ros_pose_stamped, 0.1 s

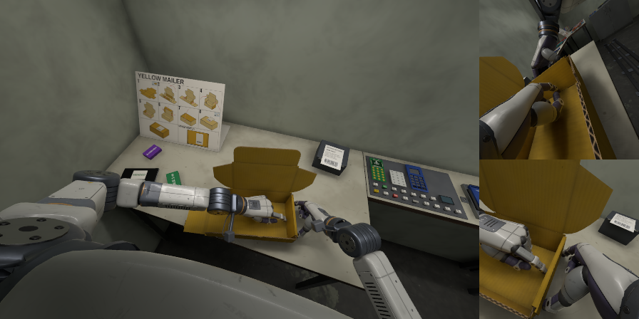R 405 -88 887, -12 45 -88, 97 25 0, 68, tips 15 -9 123, 14 105 123, 6 44 75, -10 40 66, -21 39 60. L 386 2 858, 13 -32 -94, -36 87 -34, 0, tips 32 -78 95, 28 -109 121, 5 -40 64, -10 -38 58, -22 -38 54. Head 18 52. Camera 121 23 1534, 58 19 -79, 31 -95 0
right_pose: {position: {x: 0.4050, y: -0.0881, z: 0.8873}, orientation: {x: -0.595, y: -0.767, z: -0.145, w: 0.191}}
right_gripper: {position: 0.0680}
right_thumb: {thumb_x: 0.0155, thumb_y: -0.0087, thumb_z: 0.1227}
right_index: {index_x: 0.0143, index_y: 0.1051, index_z: 0.1234}
right_middle: {middle_x: 0.0061, middle_y: 0.0435, middle_z: 0.0746}
right_ring: {ring_x: -0.0101, ring_y: 0.0400, ring_z: 0.0658}
right_little: {little_x: -0.0214, little_y: 0.0394, little_z: 0.0596}
left_pose: {position: {x: 0.3863, y: 0.0021, z: 0.8579}, orientation: {x: -0.192, y: 0.966, z: -0.170, w: 0.032}}
left_gripper: {position: 0.0000}
left_thumb: {thumb_x: 0.0324, thumb_y: -0.0781, thumb_z: 0.0946}
left_index: {index_x: 0.0282, index_y: -0.1086, index_z: 0.1211}
left_middle: {middle_x: 0.0054, middle_y: -0.0400, middle_z: 0.0640}
left_ring: {ring_x: -0.0100, ring_y: -0.0380, ring_z: 0.0584}
left_little: {little_x: -0.0222, little_y: -0.0380, little_z: 0.0543}
head: {pan: 0.315, tilt: 0.909}

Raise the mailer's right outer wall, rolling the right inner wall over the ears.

right_pose: {position: {x: 0.4039, y: -0.0862, z: 0.8864}, orientation: {x: -0.601, y: -0.761, z: -0.149, w: 0.193}}
right_thumb: {thumb_x: 0.0170, thumb_y: -0.0080, thumb_z: 0.1234}
right_index: {index_x: 0.0148, index_y: 0.1054, index_z: 0.1236}
right_middle: {middle_x: 0.0061, middle_y: 0.0435, middle_z: 0.0747}
right_ring: {ring_x: -0.0098, ring_y: 0.0401, ring_z: 0.0654}
right_little: {little_x: -0.0211, little_y: 0.0386, little_z: 0.0589}
left_pose: {position: {x: 0.3875, y: -0.0030, z: 0.8589}, orientation: {x: -0.183, y: 0.968, z: -0.170, w: 0.031}}
left_index: {index_x: 0.0292, index_y: -0.1097, index_z: 0.1211}
left_middle: {middle_x: 0.0054, middle_y: -0.0400, middle_z: 0.0639}
left_ring: {ring_x: -0.0100, ring_y: -0.0380, ring_z: 0.0583}
left_little: {little_x: -0.0220, little_y: -0.0380, little_z: 0.0543}
